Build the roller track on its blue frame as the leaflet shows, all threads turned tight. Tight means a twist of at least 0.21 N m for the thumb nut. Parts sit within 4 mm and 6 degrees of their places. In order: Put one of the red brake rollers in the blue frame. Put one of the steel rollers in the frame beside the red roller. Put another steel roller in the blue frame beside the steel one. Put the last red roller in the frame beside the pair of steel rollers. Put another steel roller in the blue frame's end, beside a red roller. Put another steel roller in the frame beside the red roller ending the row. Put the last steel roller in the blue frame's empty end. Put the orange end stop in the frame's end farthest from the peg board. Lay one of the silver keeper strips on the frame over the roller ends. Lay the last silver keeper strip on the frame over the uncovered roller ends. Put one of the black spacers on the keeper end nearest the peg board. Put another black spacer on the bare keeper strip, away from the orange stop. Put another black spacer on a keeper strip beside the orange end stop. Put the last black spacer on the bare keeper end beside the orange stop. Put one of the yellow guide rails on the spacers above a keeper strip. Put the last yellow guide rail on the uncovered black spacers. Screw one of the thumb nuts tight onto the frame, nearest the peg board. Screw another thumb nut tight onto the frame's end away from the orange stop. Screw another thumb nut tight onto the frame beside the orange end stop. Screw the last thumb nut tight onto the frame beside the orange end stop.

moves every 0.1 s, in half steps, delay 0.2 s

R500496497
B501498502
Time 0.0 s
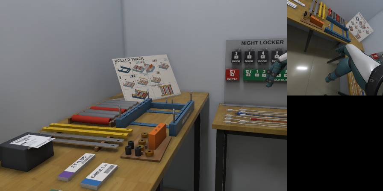C514 R612544442500600500427500568096t515488623i521606624m504606625r487607622l472604602e694457392

B504494508
B508488516
B513482524
B517476532
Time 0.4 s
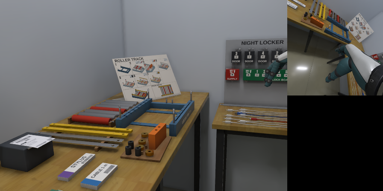C514 R610543442500600500426500567096t515488623i521606624m504606625r487607622l472604602e694457393

B521471540
B525466547
B530461554
B533457559
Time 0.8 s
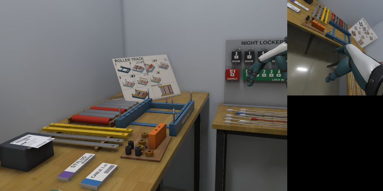C514 R598543451500600500420500559096t515488623i521606624m504606625r487607622l472604602e687458408

B536453565
B538450570
B542447575
B544445578
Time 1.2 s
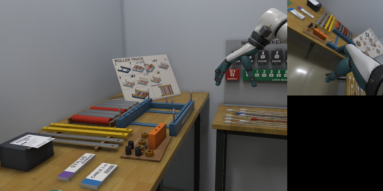C514 R569543462500600500409500542096t515488623i521606624m504606625r487607622l472604602e662457440

B546442582
B546442583
B547441583
B547441584
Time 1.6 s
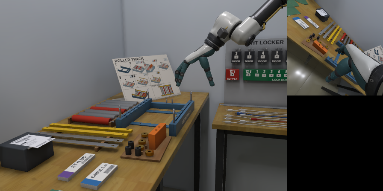C514 R538544468500600500403500523096t515488623i521606624m504606625r487607622l472604602e638457462

B547441583
B546442582
B544444579
B542447576
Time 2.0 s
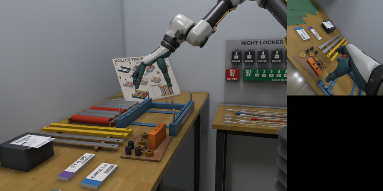C514 R496544466500600500400500496096t515488623i521606624m504606625r487607622l472604602e589457488

B539449572
B537452567
B534455563
B531460556
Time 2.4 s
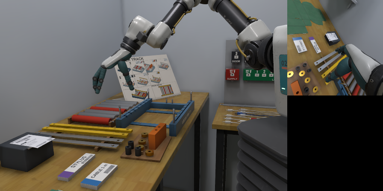C514 R465543455500600500403500474096t515488623i521606624m504606625r487607622l472604602e551457497

B527463551
B523469543
B519474536
B515480528
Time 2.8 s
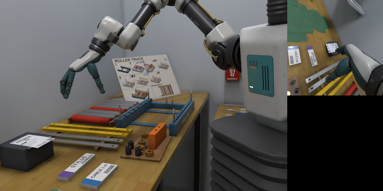C514 R444544444501600500408501460096t515488623i521606624m504606625r487607622l472604602e524457499

B511485520
B506491512
hold
hold
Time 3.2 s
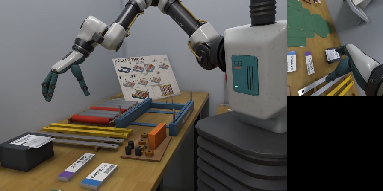C514 R437544439501600500411500455096t515488623i521606624m504606625r487607622l472604602e513457499

hold
hold
hold
hold
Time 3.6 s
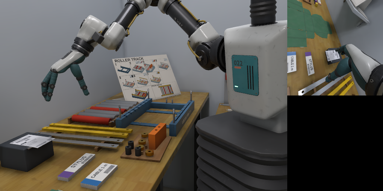C514 R437543439500600500411500454096t515488623i521606624m504606625r487607622l472604602e512457499

hold
hold
hold
R504492499
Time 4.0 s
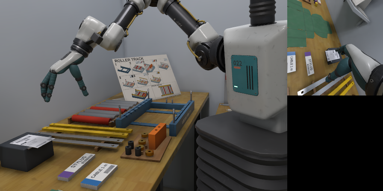C514 R436544439500600500411500454096t515488623i521606624m504606625r487607622l472604602e512457499

R503480500e501488502
R503466500e503472500
R504452499e505456496
R506446498e505450490
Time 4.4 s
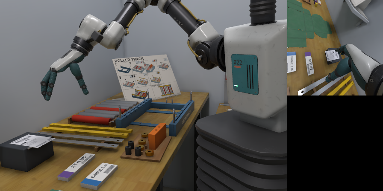C514 R436540439500600500411500454096t515488623i521606624m504606625r487607622l472604602e513454499

R503440497e508444488
R502444499500500500500e505448490
R502450499e502452493
R502454499e500454494
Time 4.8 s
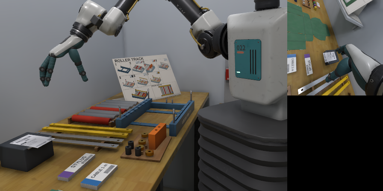C514 R437529439500600500411500454096t515488623i521606624m504606625r487607622l472604602e515442496

R502454499e500454494
R502454499e499456496
R502452499e500454497
R503454497e499456498
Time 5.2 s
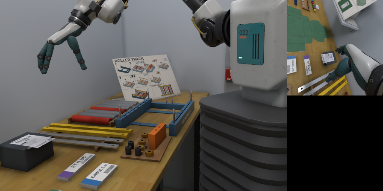C514 R437521439500600500411500454096t515488623i521606624m504606625r487607622l472604602e515435494

R503452497e500454497
R502452499e500454497
R502454499e499456498
R502454499e499456498
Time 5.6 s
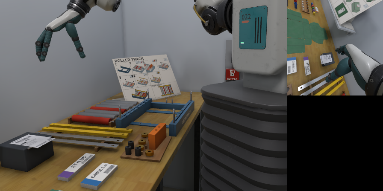C514 R437511439500600500411500454096t515488623i521606624m504606625r487607622l472604602e516422492

R504456499e498458501
R504460499e497462505
R504472499e489472512
R502482499e491484511
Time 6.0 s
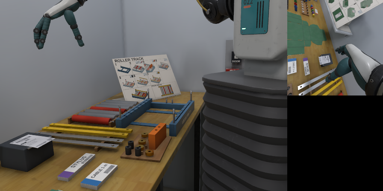C514 R437503439500600500411500454096t515488623i521606624m504606625r487607622l472604602e516415491

R502494499
hold
hold
hold
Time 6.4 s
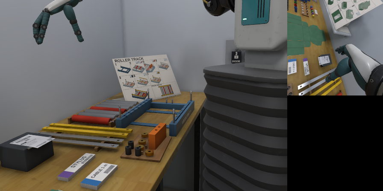C514 R436501439500600500411500454096t515488623i521606624m504606625r487607622l472604602e514411492

hold
hold
Rr500499500
Ri501500500m501500500r500480501l501492504
Ri502500500m502500500r501448487l503463506
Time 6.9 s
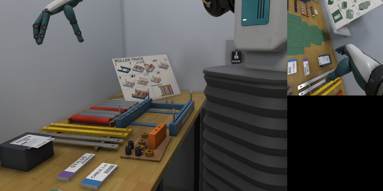C514 R436501439500600500411500454096t515488623i521606624m504606625r487607622l472604602e515411492

Ri502500500r502438457l507439486
Rr502459447l506447460
Rl504474456
Rr501499488l500497474
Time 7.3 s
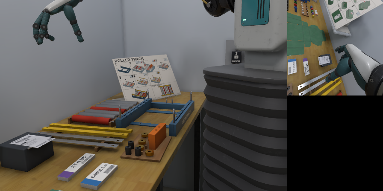C514 R436501439500600500411500454096t515488623i523605624m506606625r489544593l476551600e515411492

Rr500500498l500500492
Rr500500498l501500498
R501494502r500500496l501500496
R497490505501500502500r500500498l500501497
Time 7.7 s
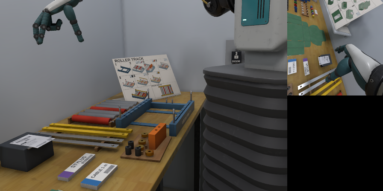C514 R436501439500600500411500454096t515488623i523606624m506606625r490540570l478539564e515411492

R489486515501500504500r500500498l500500498
R484482524501500507500l500500499
R477476535502500509500
R471472546503502510500
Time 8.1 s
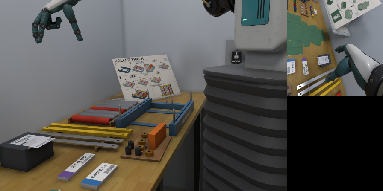C514 R435500441499600500411499454096t515488623i523606624m506606625r490540567l479539560e515411493

R467470554505502512500
R462468564506502513500
R461468575506502513500
R460470586506504513500
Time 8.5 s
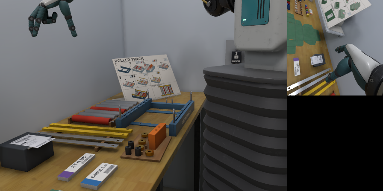C514 R428494451491600502411493455096t515488623i523606624m506606625r490540566l479539560e516416504

R464476596508504512500
R466482605509506511500
R470492610509506508500
R475504616510506505500
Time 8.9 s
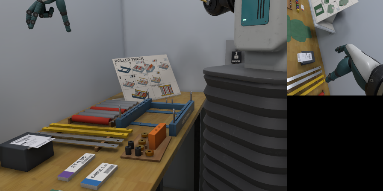C514 R420490467484598506411488456096t515488623i523606624m506606625r490540566l479539560e517423515

R482516618511504501500
R489530620512504498500
R496544613510502497500
R504558607509500492500
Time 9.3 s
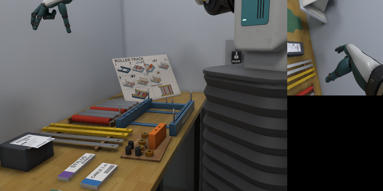C514 R414492495481597514410488459096t515488623i523606624m506606625r490540566l479539560e520442530

R509570600511498488500
R517580591511494485500
R523588577511490482500
R529598565512484480500
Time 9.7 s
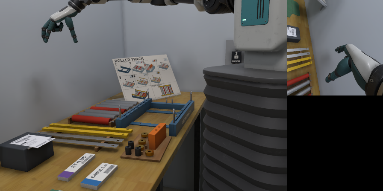C514 R414505517487597520409496458096t515488623i523606624m506606625r490540566l479539560e521463537

R534602552512480477500e495590494
R538602536509474477500e491604487
R540604519506470476500
R538584507506468479500
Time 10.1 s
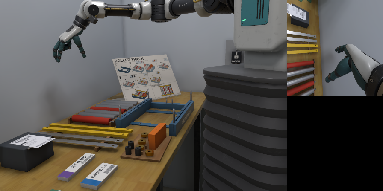C514 R419522529496597526414510450096t515488623i523606624m506606625r490540566l479539560e521475538

R538592492503466479500
R534580482502466480500
R532570476499466483500
R529560473497470484500
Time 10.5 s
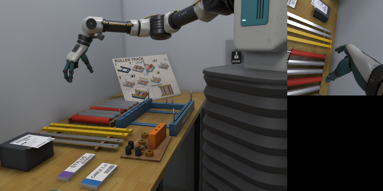C514 R426543532506596529430524433096t515488623i523606624m506606625r490540566l479539560e519493533

R525550471495472488500
R522542471495476488500
R518530474496480493500
R515524477496484493500
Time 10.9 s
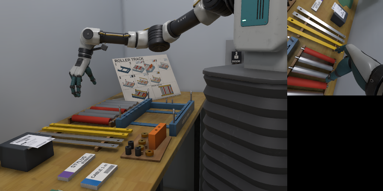C514 R432558526510595528452529417096t515488623i523606624m506606625r490540566l479539560e516505525

R511514485496488495500
R508506491
R505498496500498500500
hold
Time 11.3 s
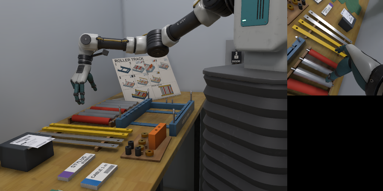C514 R435563522512596527462529412096t515488623i523606624m506606625r490540566l479539560e515508522

R503496497
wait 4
R506492498
hold
hold
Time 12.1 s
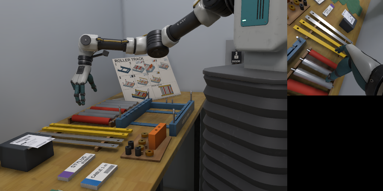C514 R435563522511596527463529412096t515488623i523606624m506606625r490540566l479539560e515509522

hold
Rt500508501i500489501m500492500
Rt500512501i500485501m500488500
Rt500513501i501487500m500488500
Rt500512500i501489500m500488500
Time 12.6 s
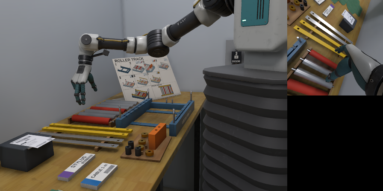C514 R435563522511596527463529412096t515490624i523602625m506604625r490540566l479539560e515508523

Rt500513500i500488500m500488500
Rt500512500i500488500m500488500
Rt500512500i500489500m500488500
Rt500510500i500495500m500489500
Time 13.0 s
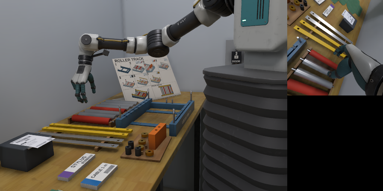C514 R435563522511596527463529412064t515507624i524584625m506588625r490540566l479539560e515508523

Rt500503500i500496500m501495500
Rt500502500m501496500
Rm500499500
Rt500509499i499495500m500495499r500501499l500500499
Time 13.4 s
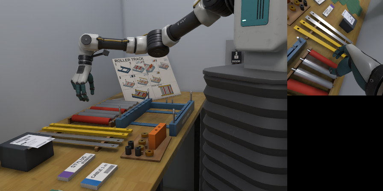C514 R435563522511596527463529412041t515519624i524574625m506574625r490540566l479539560e515508523

Rt500501500i500499500m500499500r500501500l501500500
R503504497t500501500i500501500r500500501
R505518496t500498500m500502500
R505546496t500499500m500501500
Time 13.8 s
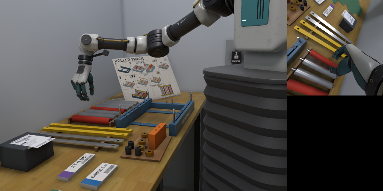C514 R435563522511596527463529412033t515523624i523570625m506571625r490541565l479539559e515508523

R504564499
R503564497
R502546499
R503522497
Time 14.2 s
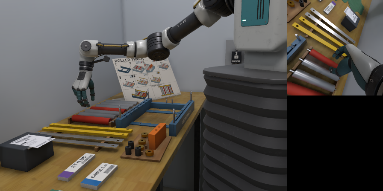C514 R435573522512596527463529412037t515521624i524573625m507573625r490540566l479539560e514514518

hold
hold
hold
hold
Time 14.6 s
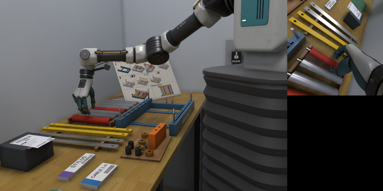C514 R435578521511596527463529412037t515521624i524573625m507573625r490540566l479539560e514515517

R501510502
R500526503
R500542500
R502548499
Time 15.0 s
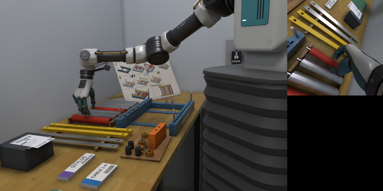C514 R435580522511596527463529412037t515521624i524573625m507573625r490540566l479539560e514515516

R503540497
R504522499
R504506499
hold
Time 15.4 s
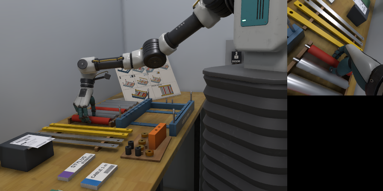C514 R435589522512596527463529412037t515521624i524573625m507573625r490540566l479539560e510518509

R503496497
hold
hold
Rt500510500i500489500m500490500
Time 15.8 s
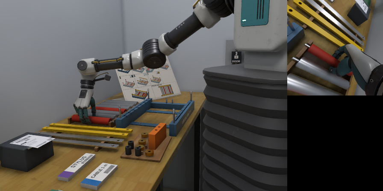C514 R435590522511596527463529412037t515521624i524573625m507573625r490540566l479539560e509518508

Rt501510498i500495499m500496499r500500499l500500499
Rt500503500i500496500m500497500l499500500
Rt501510498i499493498m499494498l500500499
Rt502524492i498485496m499486495r500500497l500500498
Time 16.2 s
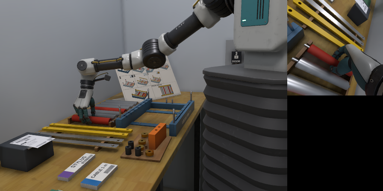C514 R435590522511596527463529412029t515526624i524569626m507569625r490540566l479539559e509518508

Rt504538484i497479493m499481492
Rt504538483i497479492m499481491r500500497l501501497
R504492499i497478492m499480491r500500497
R504482499l501501498
R504464499r500500497l500500498
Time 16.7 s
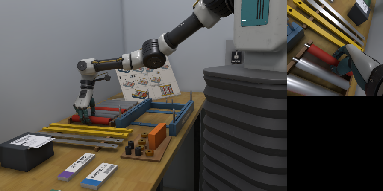C514 R435590522511596527463529412025t515528624i523568625m506568625r490540563l479539557e509518508

R504440499i498478493l500500498
R504420499t505536484i498479493m500481492r500501497l500500498
R505408496
R505404496500498500500t504535485i498479493r500501498l500501498
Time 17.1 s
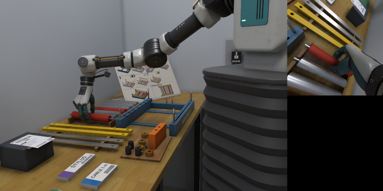C514 R435584522511596527463529412025t515528624i523568625m506568625r490540560l479540554e512517512

R512414487494488502500
R524432469485474504500t504534486i498480494m499482493r500501499
R537454451477458507500t504533486l500501499
R545474436470444505500i498481494r499501499
